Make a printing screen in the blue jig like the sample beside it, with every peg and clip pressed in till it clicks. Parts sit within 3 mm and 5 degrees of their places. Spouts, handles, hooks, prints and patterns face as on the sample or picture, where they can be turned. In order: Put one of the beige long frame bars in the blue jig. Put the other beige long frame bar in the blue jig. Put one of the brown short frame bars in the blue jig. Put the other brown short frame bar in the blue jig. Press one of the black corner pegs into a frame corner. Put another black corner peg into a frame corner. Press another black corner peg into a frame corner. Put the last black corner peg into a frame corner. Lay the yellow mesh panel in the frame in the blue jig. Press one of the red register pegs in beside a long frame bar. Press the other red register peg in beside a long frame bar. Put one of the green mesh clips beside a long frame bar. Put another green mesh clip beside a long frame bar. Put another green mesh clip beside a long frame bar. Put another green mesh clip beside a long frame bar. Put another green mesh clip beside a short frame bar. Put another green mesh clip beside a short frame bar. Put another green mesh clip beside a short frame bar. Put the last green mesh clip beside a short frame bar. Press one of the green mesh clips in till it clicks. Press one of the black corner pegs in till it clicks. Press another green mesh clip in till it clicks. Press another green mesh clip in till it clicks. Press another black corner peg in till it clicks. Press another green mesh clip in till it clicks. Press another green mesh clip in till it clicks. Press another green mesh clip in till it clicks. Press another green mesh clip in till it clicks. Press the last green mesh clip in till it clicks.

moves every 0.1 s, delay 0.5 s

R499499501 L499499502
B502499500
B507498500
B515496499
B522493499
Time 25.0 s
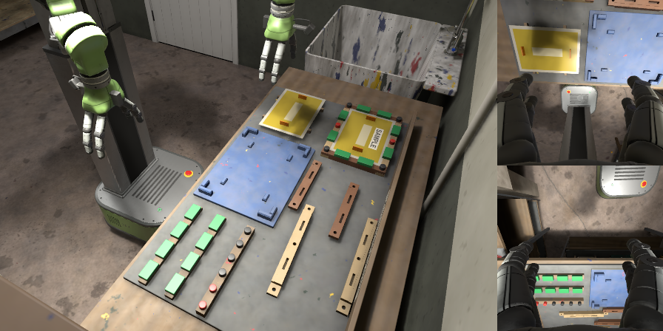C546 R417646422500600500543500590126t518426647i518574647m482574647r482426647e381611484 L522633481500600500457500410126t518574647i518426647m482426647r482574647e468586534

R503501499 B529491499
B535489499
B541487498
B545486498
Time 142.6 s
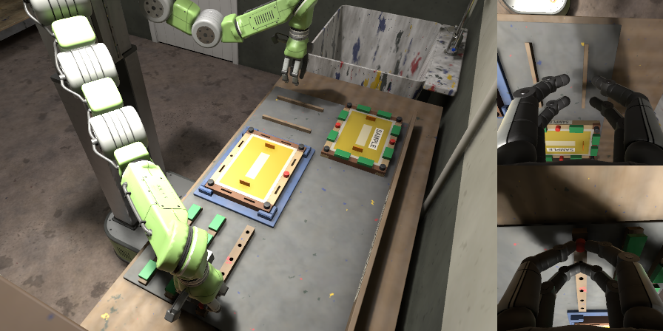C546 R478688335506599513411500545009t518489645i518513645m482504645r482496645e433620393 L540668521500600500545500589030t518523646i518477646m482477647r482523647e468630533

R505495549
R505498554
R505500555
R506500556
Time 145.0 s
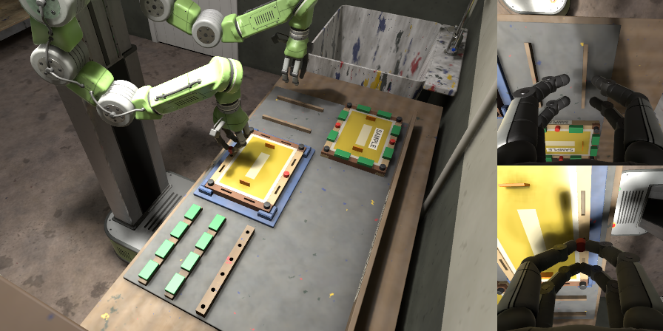C546 R490678448506599512411500545009t519489645i518514645m482504645r482496644e415642447 L540668521500600500545500589030t518523646i518477646m482477647r482523647e468631533

hold
hold
R499500499
Rt499539471i501446448
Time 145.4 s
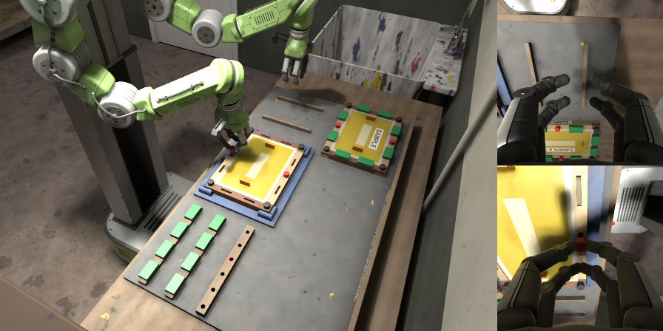C546 R491680450506599512411500545009t519489645i518514645m482504645r482496644e414644448 L540668521500600500545500589030t518523646i518477646m482477647r482523647e468631533

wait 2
R498502499
R497505498
R497505499
R498505500
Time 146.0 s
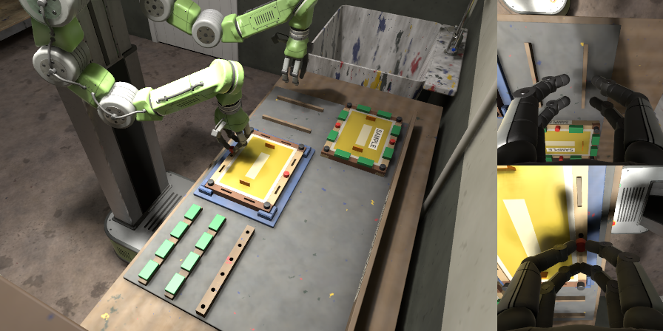C546 R491680450506599512411500545009t519489645i518514645m482504645r482496644e414644448 L540668521500600500545500589030t518523646i518477646m482477647r482523647e468631533

R499507500
R499509500
R497511500
R496513500
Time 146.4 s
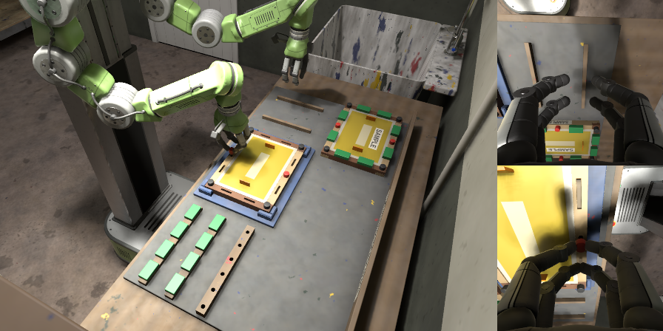C546 R490682449506599512411500545009t518489645i518514645m482504645r482496644e414644448 L540668521500600500545500589030t518523646i518477646m482477647r482523647e468631533

R495516500
R495516501t501540469i500447451
R494517500
hold
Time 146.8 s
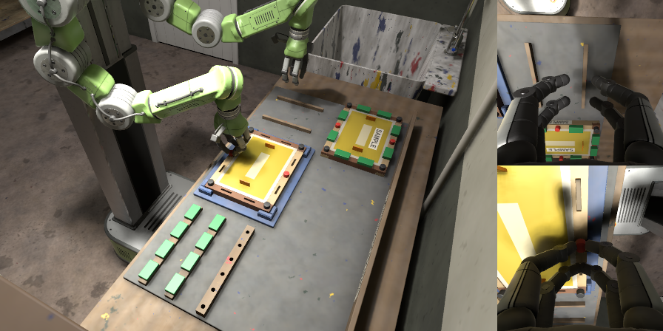C546 R490685449506599512411500545008t518489645i518514645m482504645r482496644e413646448 L540668521500600500545500589030t518523646i518477646m482477647r482523647e468631533

R496512500
R498507500
R499503500
R499500500
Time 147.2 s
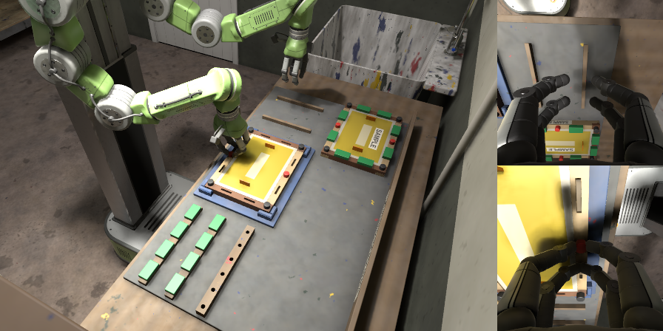C546 R490686449508599511411502545009t517489644i518514644m482504645r482496644e412646448 L540668521500600500545500589030t518523646i518477646m482477647r482523647e469631533

R499500500
R499500500
hold
hold
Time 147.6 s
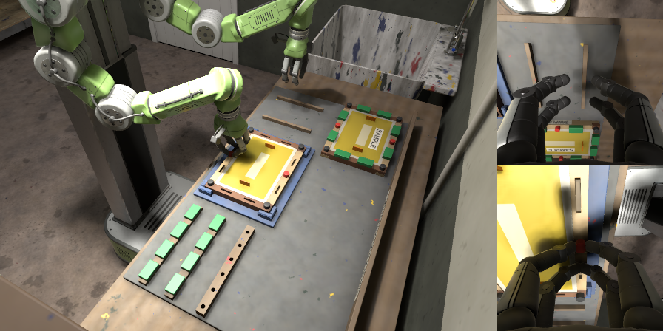C546 R490686449506599511411501545009t518489644i518513644m482504645r482496644e413646448 L540668521500600500545500589030t518523646i518477646m482477647r482523647e469631533

Rt500523488i500467481m500468478r500532478
R499499500t500501500i500499500m500499500r500501500
Rt500499500i500501500m500501500r500499500
Rt500499500
Rt500499499i500500499m500501499r500499499
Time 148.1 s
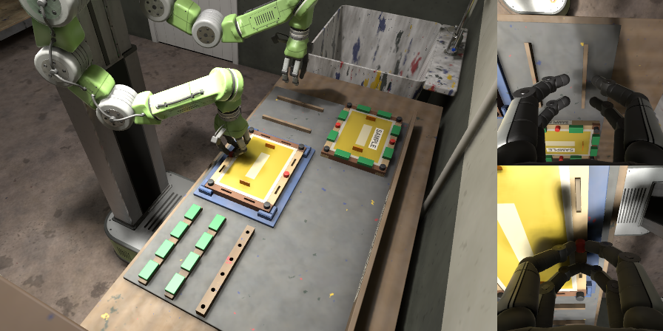C546 R490686449506599512411500545009t518489644i518513644m482504645r482496644e413646448 L540668521500600500545500589030t518523646i518477646m482477647r482523647e468631533

Rt500498499i500501499m500501499r500499499
R499498500t500489501i500509501m500513501r500487501
R499496499t500484502i500515502m500518501r500482501
R498490497t500488502i500512502m500517501r500483501
R497486493t500496501i500505501
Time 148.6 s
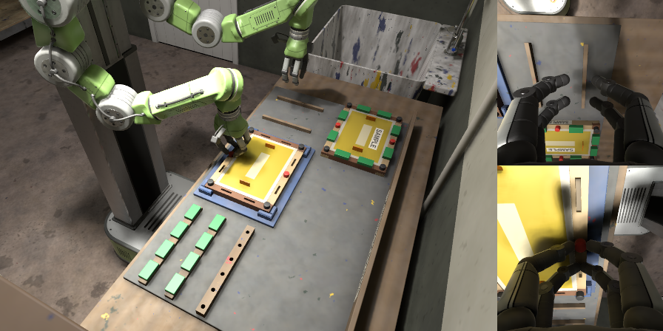C546 R490686449506599512411500545014t518486645i518516645m482507646r482493645e413646448 L540668521500600500545500589030t518523646i518477646m482477647r482523647e468631533

R494486483499500501500t500502500i500499500
R489489472498500501500t500502500i500498500
R486494461497500501500
R483498454497500502500
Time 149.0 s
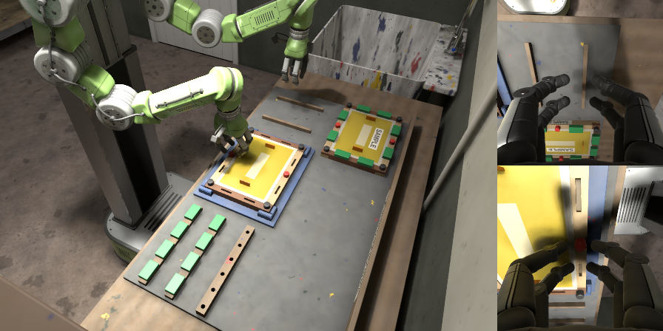C546 R490685449506599512411500545037t518473646i518526646m482520646r482480646e413646448 L540668521500600500545500589030t518523646i518477646m482477647r482523647e468631533

R481500451497500502500
R479500452496500502500
R476500454496500502500e492491497 Le501501500
R474500455496500502500
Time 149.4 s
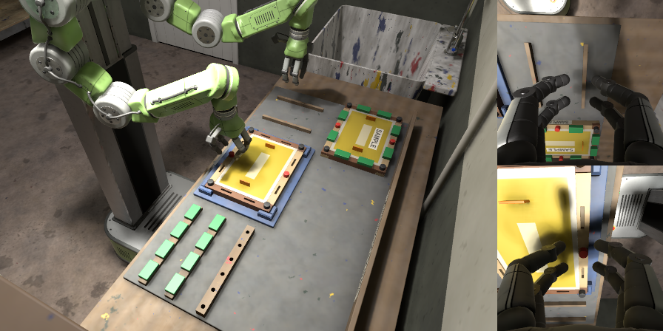C546 R487679440505599511411500545038t518473646i518527646m482526646r482473646e412643447 L540668521500600500545500589030t518523646i518477646m482477647r482523647e468631533

R473500456496500502500
R472501458496500502500
R477504465496500501500
R483510473497500501500
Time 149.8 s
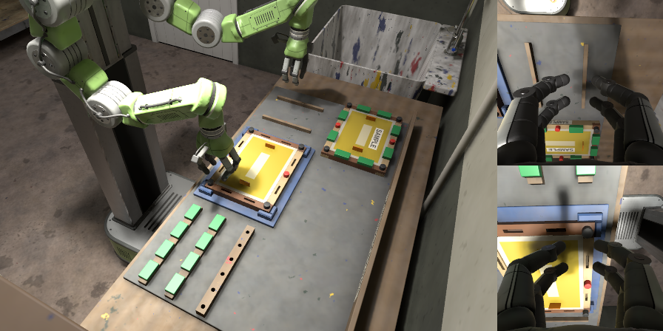C546 R479679419503600506411500545038t518473646i518527646m482527646r482473646e410641444 L540668521500600500545500589030t518523646i518477646m482477647r482523647e468631533

R490516485
R495518494
R498515499
R499510500
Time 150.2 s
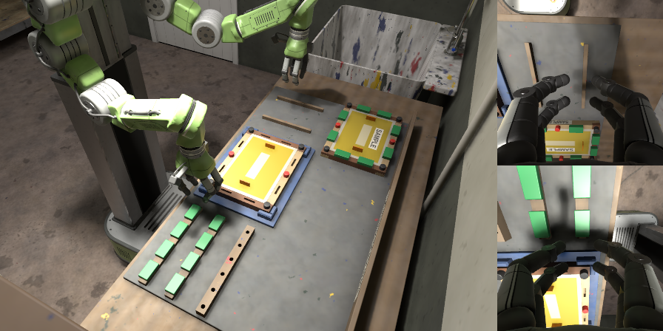C546 R469679403501600503411500545038t518473646i518527646m482527646r482473646e407638443 L540668521500600500545500589030t518523646i518477646m482477647r482523647e469631533

hold
R500501501
hold
hold
